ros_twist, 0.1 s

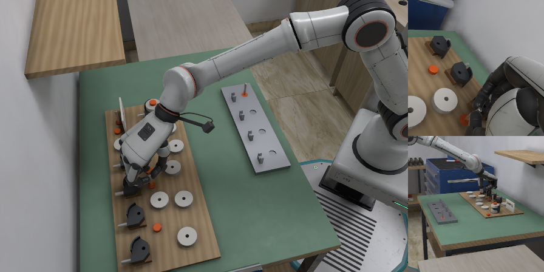R 558 -517 48, 9 -3 -100, 96 -27 9, 0, tips 24 54 154, 26 79 156, 9 62 103, -14 57 92, -30 56 83. Base. Camera 889 -112 827, -53 -36 -77, -55 84 -1

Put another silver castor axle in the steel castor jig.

twist: {linear: {x: -0.014, y: 0.013, z: 0.116}, angular: {x: 0.00, y: 0.00, z: 0.00}}
gripper: {position: 0.000}
thumb: {thumb_x: 0.000, thumb_y: 0.000, thumb_z: 0.000}
index: {index_x: 0.000, index_y: 0.000, index_z: 0.000}
middle: {middle_x: 0.001, middle_y: 0.000, middle_z: -0.016}
ring: {ring_x: 0.000, ring_y: 0.002, ring_z: -0.014}
little: {little_x: 0.000, little_y: 0.008, little_z: -0.014}
cmd_vel: {linear: {x: 0.000, y: 0.000}, angular: {z: 0.00}}
